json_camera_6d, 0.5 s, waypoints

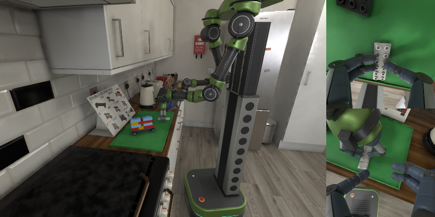R 61 -13 1322, -67 71 23, -24 -50 83, 43, tips 0 -31 130, 12 30 131, -12 29 131. L -1 81 1294, 0 93 35, -1 -35 93, 15, tips 0 16 128, 12 -17 131, -12 -17 131. Base. Camera 1460, 0 -94 -35
{"right": {"position": [0.061, -0.013, 1.322], "rotation": [-0.705, -0.499, -0.504, -0.240, -0.502, 0.831], "gripper": 0.043, "thumb": [0.000, -0.031, 0.130], "index": [0.012, 0.030, 0.131], "middle": [-0.012, 0.029, 0.131]}, "left": {"position": [-0.001, 0.081, 1.294], "rotation": [-1.000, 0.007, -0.006, -0.008, -0.355, 0.935], "gripper": 0.015, "thumb": [0.000, 0.016, 0.128], "index": [0.012, -0.017, 0.131], "middle": [-0.012, -0.017, 0.131]}, "base": [0.000, 0.000, 0.000]}

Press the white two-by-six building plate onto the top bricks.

{"right": {"position": [0.035, 0.002, 1.309], "rotation": [-0.715, -0.367, -0.595, -0.404, -0.476, 0.781], "gripper": 0.044, "thumb": [0.000, -0.031, 0.130], "index": [0.012, 0.030, 0.131], "middle": [-0.012, 0.030, 0.130]}, "left": {"position": [-0.049, 0.042, 1.217], "rotation": [-0.995, 0.039, -0.087, -0.095, -0.354, 0.930], "gripper": 0.001, "thumb": [0.000, 0.004, 0.121], "index": [0.012, -0.005, 0.125], "middle": [-0.012, -0.005, 0.125]}, "base": [0.000, 0.000, 0.000]}
